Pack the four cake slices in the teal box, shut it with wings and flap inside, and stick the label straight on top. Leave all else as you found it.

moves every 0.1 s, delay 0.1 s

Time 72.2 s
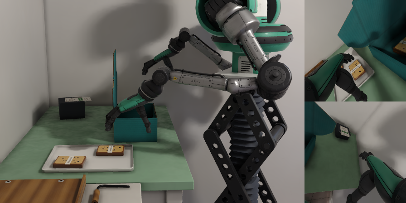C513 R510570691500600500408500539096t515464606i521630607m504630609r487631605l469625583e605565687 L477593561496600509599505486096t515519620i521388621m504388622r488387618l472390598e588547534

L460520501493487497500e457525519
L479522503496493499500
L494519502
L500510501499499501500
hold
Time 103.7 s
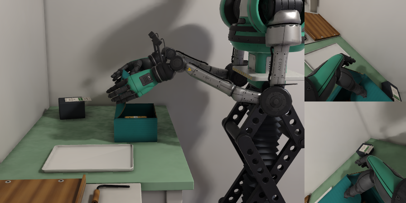C513 R471562649443541429430521569093t517492624i521599626m504601625r487600622l472601604e594566683 L473562587436541564562479576095t517510624i520403627m504398626r487400621l473397603e596566548

R511501501498523494500t498508502i500501500m500497500r500497500l500501500e506502479 L511501500502476494500t498493502i500500499m500503500r500503500e498502516
R511501498498522495500e503501484 L511500503503478495500e493501512
R511501493495518495500t498505501e500501489 L511500508505483495500e492500509
R512500488493512495500t498500500i500503499m500502500r500507500e498500492 L511500513507488495500t498495501i501494499m500499500r500495501e492500508
R511498484492507494500t498497499m500503500e495500497 L509498517509493495500t499499500i501492498e490500505
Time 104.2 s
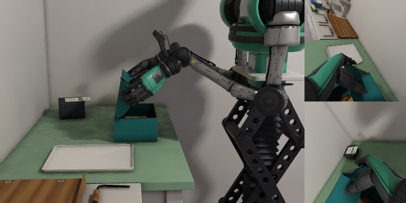C513 R477563648425545452464533587084t516499626i521598627m504598625r488598622l473602604e597567673 L480563588421545540527467590084t516503626i520408628m504401626r488401621l472398604e594566556

R509496482491503494500t499496499i500503499e490500502 L507496519509497495500t499501500m500498500e487499501
R505495482492499494500t499497499m500502500e487500507 L504495520508501495500t499504499i500495499r499500500e485498496
R503495483493496495500e485499511 L501495519507504496500r499500500e484497493
R502496485495496496500t500498500i500504499e485499513 L499496517506504497500t498502499i500497499m500501500e484497491
R501498487497497497500m500498500l499499501e486498514 L499497515504504498500i500500499e485496491
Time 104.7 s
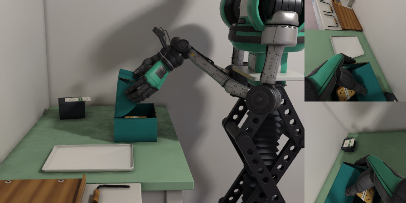C513 R481561639430545445467548581092t515494625i521599626m504602625r488604621l473601604e590566678 L482561598425545548525452584091t517507625i521402627m504398625r487394621l472398604e587565553

R500499494499497499500r500499500e490498514 L499499507i500500499e491497492
R498499502501498501500t500502500e495497515 L498499498499502501500t499501500i500499499
R495498512505497504500i500499500l500501500e499497518 L497498488494503504500t499501500i500498499m500501500
R493497520509495507500t499502500e505497518 L495496480490505506500i500497498
R491497523510492509500t499501500r500499500 L493497476489509508500t499500500i500497499
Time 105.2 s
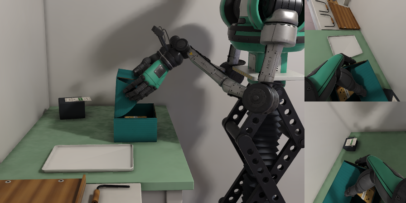C513 R479560641431546443461543582092t516493624i521600626m504601625r488604621l472601604e587565684 L481560596426546549530457585092t516510624i521405627m504400626r487396622l472398604e585564549

R490497522510488509500t499500500i500501500m500502500l500501499 L492497476489512508500t499498501i500494499m500499500
R490496519509487509500 L492496480490513508500t499496501i500495499
R491496515508489507500t499500500i500501500 L492496486492511506500t499494502i500497499r500501500
R495498508505493504500t499499500i500501500 L495498492495507504500t499500500i500497499m500498500
Lt498500500
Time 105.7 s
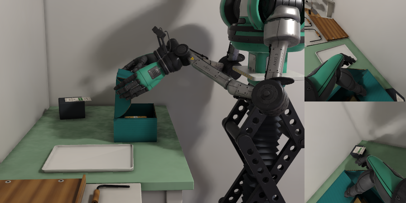C513 R475558650437546438440522577095t516492624i521602626m504602625r488603621l473598605e589561700 L477558586431545556552477583093t516508624i521401626m504399626r487397622l472398604e587560532

hold
R500500500
Rt499504501i500501500m500497500r500497500l499496502 L501500501t498497501i500503500m500502500r500503500l500502501
R503500498499501500500t499509500i500495499m500491500r500491500l500491504 L502500504501500499500t499491501i500509500m500508500r500508500l500506503
R505500497498501499500t500512500i500491500m500488500r500487500l500488503 L504500506502499499500t499488501i500512500m500511500r500512500l500509504
R505500496498501499500t500511499i500490499m500488500r500487500l500489502 L504500507502499500500t499490500i500511500m500511500r500512500l500508503
